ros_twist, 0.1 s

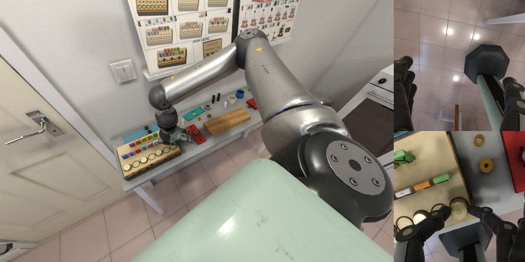R 502 -194 89, 22 -8 -97, -38 -93 0, 23, tips 0 -21 145, 23 93 137, 0 19 146, -23 93 136. L 367 365 261, 0 0 -100, 0 -100 0, 126, tips 0 76 145, 23 -74 147, 0 -74 147, -23 -74 147. Base. Head -37 51. Camera 114 -46 661, 50 -39 -77, -61 -80 0

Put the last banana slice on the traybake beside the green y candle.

right_twist: {linear: {x: -0.003, y: 0.000, z: -0.013}, angular: {x: 0.00, y: 0.00, z: 0.00}}
right_gripper: {position: 0.019}
right_thumb: {thumb_x: 0.000, thumb_y: 0.000, thumb_z: 0.000}
right_index: {index_x: 0.000, index_y: 0.000, index_z: 0.000}
right_middle: {middle_x: 0.000, middle_y: 0.000, middle_z: 0.000}
right_ring: {ring_x: 0.000, ring_y: 0.000, ring_z: 0.000}
left_twist: {linear: {x: 0.006, y: -0.001, z: -0.002}, angular: {x: 0.00, y: 0.00, z: 0.00}}
left_gripper: {position: 0.126}
left_thumb: {thumb_x: 0.000, thumb_y: 0.000, thumb_z: 0.000}
left_index: {index_x: 0.000, index_y: 0.000, index_z: 0.000}
left_middle: {middle_x: 0.000, middle_y: 0.000, middle_z: 0.000}
left_ring: {ring_x: 0.000, ring_y: 0.000, ring_z: 0.000}
cmd_vel: {linear: {x: 0.000, y: 0.000}, angular: {z: 0.00}}
head: {pan: 0.00, tilt: 0.00}
